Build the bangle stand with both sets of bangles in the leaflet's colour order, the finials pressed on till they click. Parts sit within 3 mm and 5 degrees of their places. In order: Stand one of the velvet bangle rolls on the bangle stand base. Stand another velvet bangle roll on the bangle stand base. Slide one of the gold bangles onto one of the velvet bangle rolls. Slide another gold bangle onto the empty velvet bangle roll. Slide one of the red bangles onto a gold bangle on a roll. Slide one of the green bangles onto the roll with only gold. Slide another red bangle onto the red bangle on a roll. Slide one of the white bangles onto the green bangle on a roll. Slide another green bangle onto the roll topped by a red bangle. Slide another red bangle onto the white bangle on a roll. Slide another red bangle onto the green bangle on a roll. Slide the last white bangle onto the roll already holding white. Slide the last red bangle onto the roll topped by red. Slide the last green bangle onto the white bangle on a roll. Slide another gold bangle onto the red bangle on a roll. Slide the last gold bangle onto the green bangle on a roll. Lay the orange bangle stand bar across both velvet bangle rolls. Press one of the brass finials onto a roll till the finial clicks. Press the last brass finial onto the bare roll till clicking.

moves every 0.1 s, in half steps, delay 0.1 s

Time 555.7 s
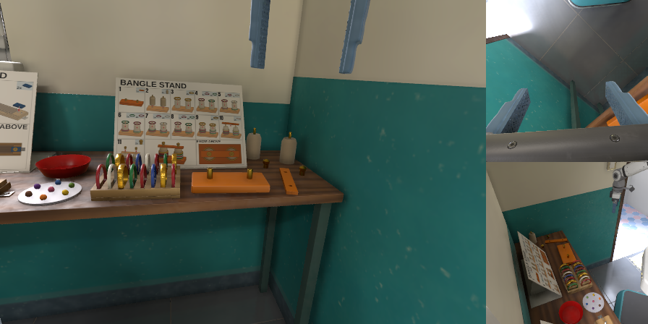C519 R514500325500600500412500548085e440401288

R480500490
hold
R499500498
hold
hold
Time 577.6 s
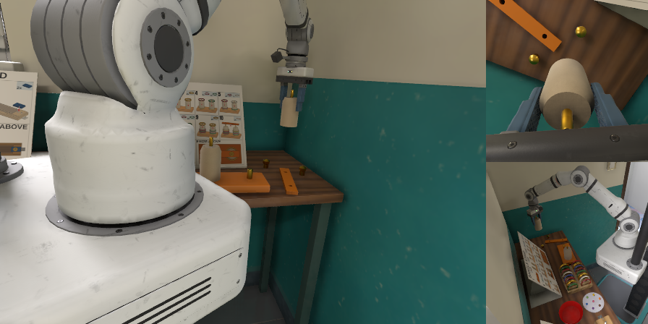C519 R540525465501600501430500571055e503434388

R482442450499468502500
R486452460500472500500
R489464469498480499500
R493478481497488501500
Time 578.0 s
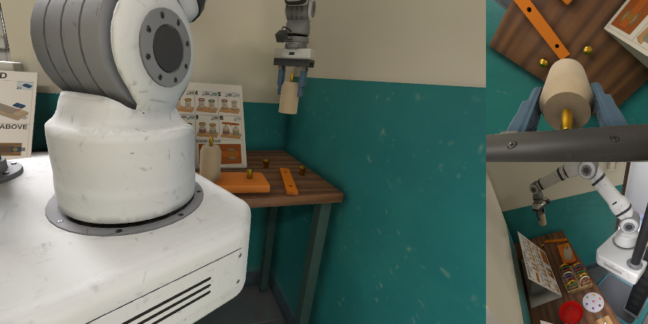C519 R537514455500600501416500554055e499423378

R497492493
R500498500500500500500
hold
hold
B497500500
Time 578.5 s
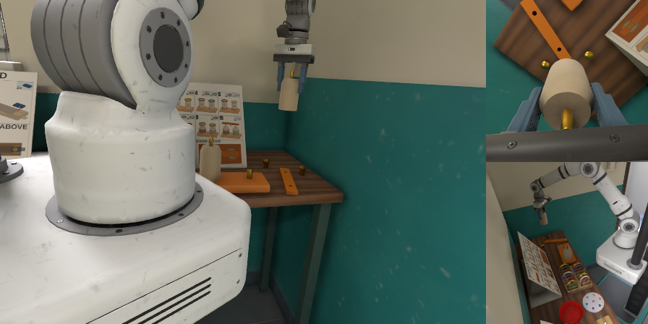C519 R536512454500600500414500551055e498421376

B489500500
B478500500
B467500500
B458500500
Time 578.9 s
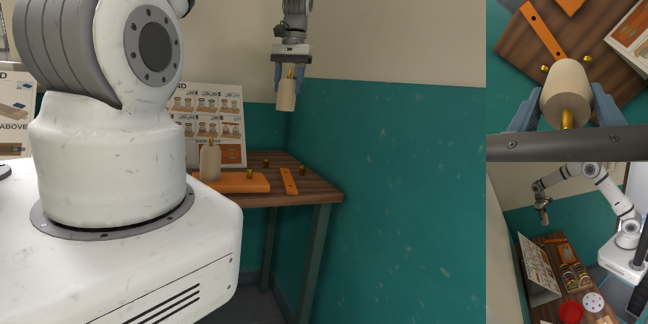C519 R533512451500600500414500551055e494421373

B452500500
B448500500
B446500500
B448500500
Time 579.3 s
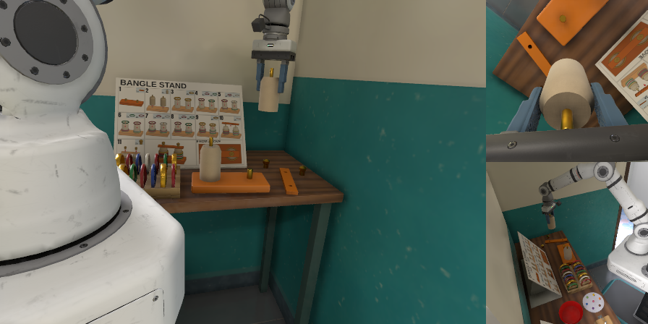C519 R517512438500600500414500551055e479421359

B453500500
B461500500
B471500500
B482500500
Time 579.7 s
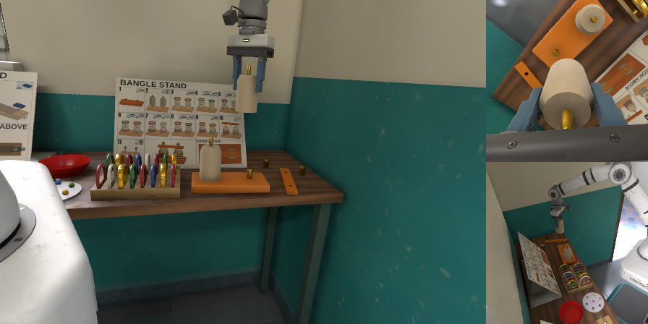C519 R502512424500600500414500551055e464421346

hold
hold
hold
hold
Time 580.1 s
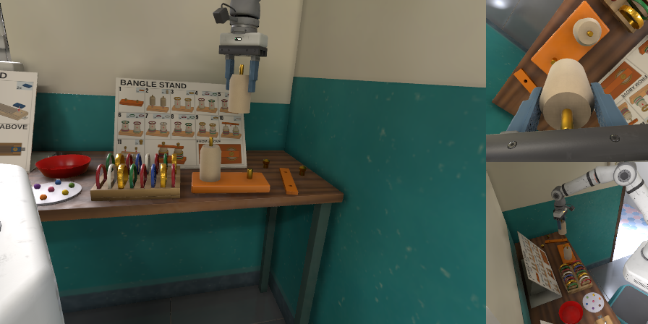C519 R499512422500600500414500551055e460421343

R503510502500492500500
R508524505500482500500
R512536510500472500500
R516544513500466500500
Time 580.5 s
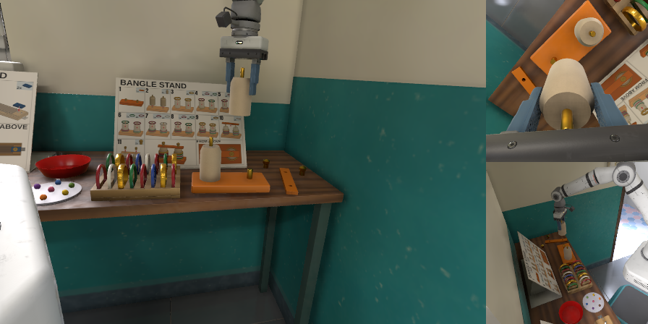C519 R500515422500600500411500545055e461422345

R517548514500464500500
R517552514500462500500
R516550513502462501500
R517548514503462499500
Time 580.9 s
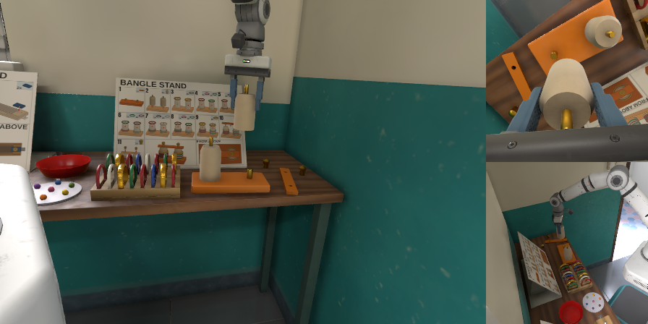C519 R503525425500600499402500520055e465428350

R518548512501462498500
R514546512500466500500
R511534509500474500500
R508522505500482500500
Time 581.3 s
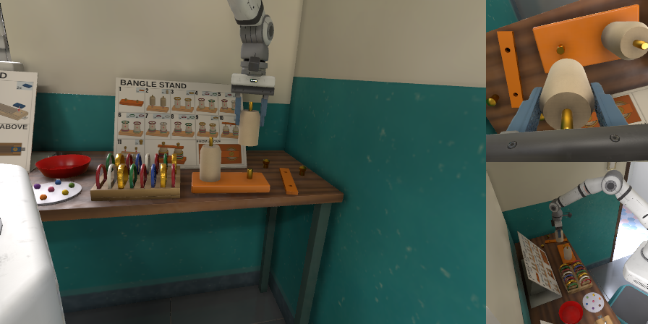C519 R507536428500600500400500492055e468435355

R503510502500490500500
hold
hold
hold
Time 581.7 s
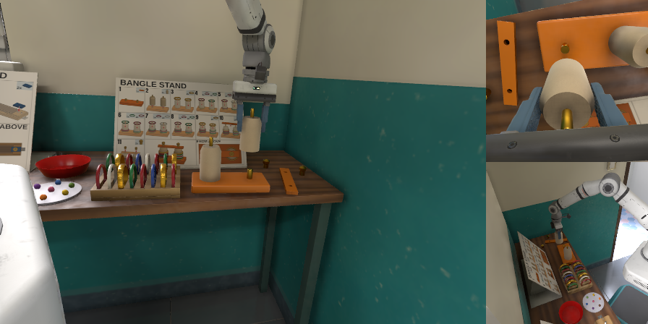C519 R508539429500600500401500484055e470437356

hold
hold
hold
R498496499
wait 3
R504512479
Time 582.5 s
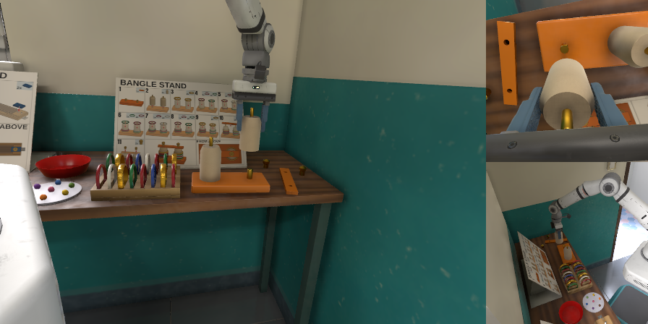C519 R508539429500600500401500484055e469437356

R507524459
R507532459
R504538472
R503538485
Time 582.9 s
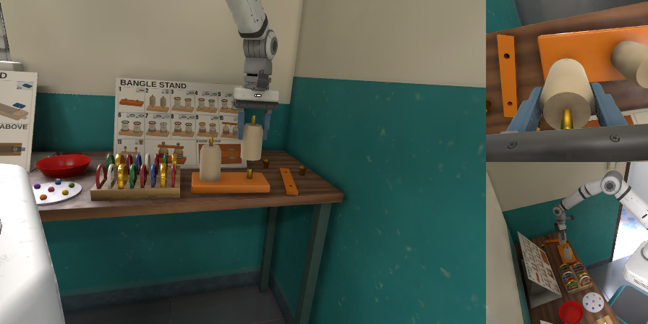C519 R509544422500600500401500484055e471435354

R502532494
R498522499
R497520501
R500520500
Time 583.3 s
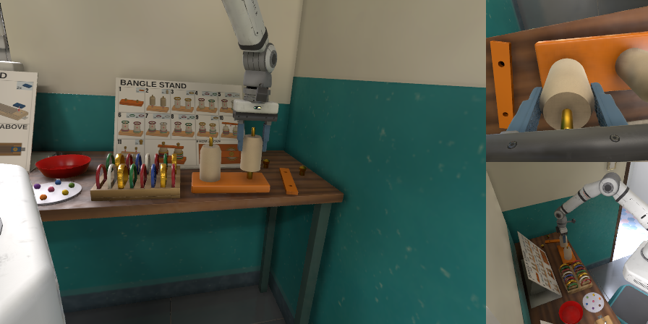C519 R509551421500600500401500484055e472437355

R498524499
R500526500
R500526500
R498516499
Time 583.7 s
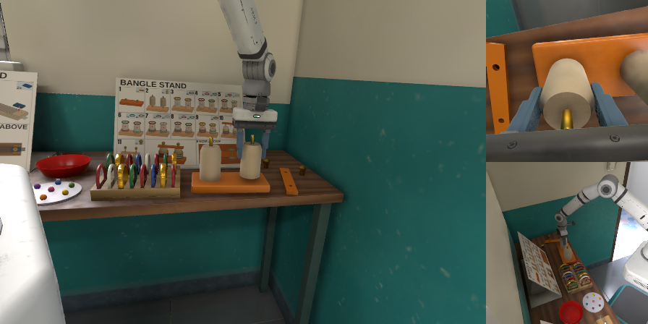C519 R509557421500600500401500484055e473440357

hold
hold
R500500500500500500525
hold
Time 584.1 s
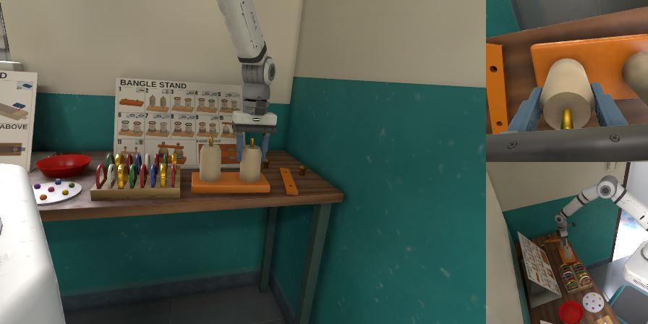C519 R509558421500600500401500484055e473441358

hold
hold
hold
hold
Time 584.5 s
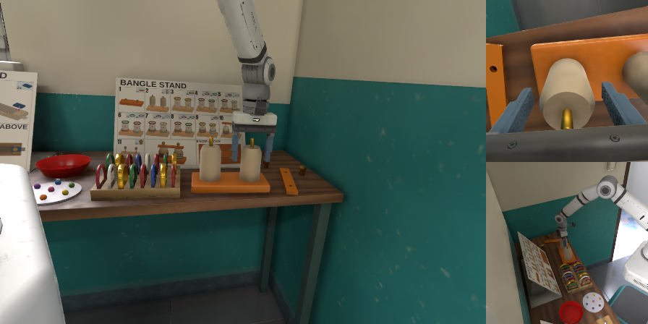C519 R509558421500600500401500484080e473441358

R500486500
R500462500
R496436499500502500500
R489414498503506499500
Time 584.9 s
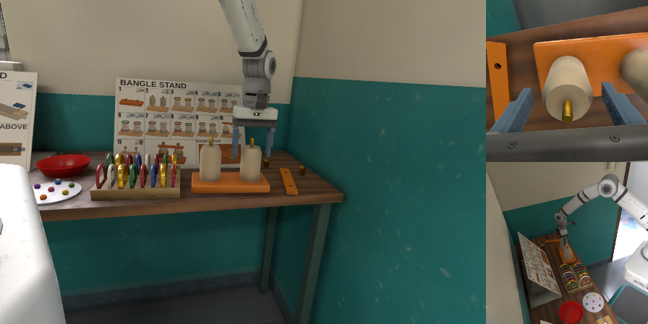C519 R509553421500600500401500484080e473439357

R475420498504516498497
R459452497505528496500
R449484498505534496500
R445496497507538497500
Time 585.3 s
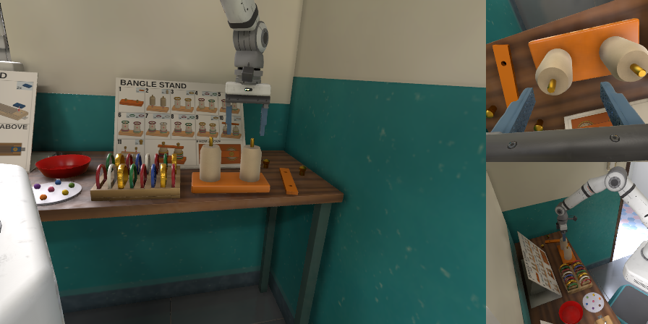C519 R503540421503600503400503499077e467430351

R446498495508538495500
R446498495506538494500
R445500497506538494500
R445500497508536495500
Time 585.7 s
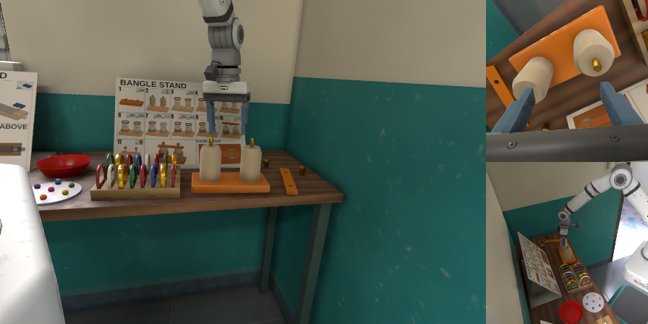C519 R491539420508599507404506528077e459424348

R446500495508536495500
R446498495508538495500
R446502495507538497500
R449504498507538497500
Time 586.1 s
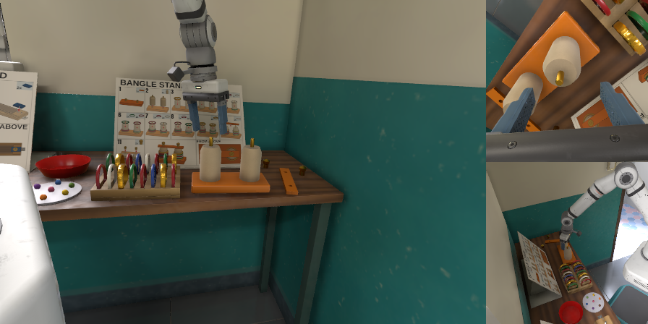C519 R479539419514599510416506553077e452420347

R451510502508538495500
R453516505506538494500
R456522509506538494500
R460528514508538495500
